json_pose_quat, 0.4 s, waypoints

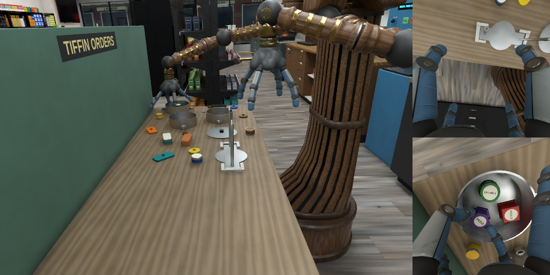R 854 -256 44, 1 0 -100, -48 88 0, 45, tips 0 -32 179, 146 0 157, 0 32 179, -146 0 158. L 377 539 278, 0 0 -100, 79 -61 0, 195, tips 0 110 179, 110 0 179, 0 -110 179, -110 0 179. Base. Camera 564 1531 537, 4 -93 -38, -100 -2 -5
{"right": {"position": [0.854, -0.256, 0.044], "rotation": [0.004, -0.250, 0.968, 0.001], "gripper": 0.045, "thumb": [0.000, -0.032, 0.179], "index": [0.146, 0.000, 0.157], "middle": [0.000, 0.032, 0.179], "ring": [-0.146, 0.000, 0.158]}, "left": {"position": [0.377, 0.539, 0.278], "rotation": [0.000, 0.896, 0.443, -0.001], "gripper": 0.195, "thumb": [0.000, 0.110, 0.179], "index": [0.110, 0.000, 0.179], "middle": [0.000, -0.110, 0.179], "ring": [-0.110, 0.000, 0.179]}, "base": [0.000, 0.000, 0.000]}

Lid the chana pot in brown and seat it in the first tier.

{"right": {"position": [0.854, -0.256, 0.091], "index": [0.146, 0.000, 0.158]}}
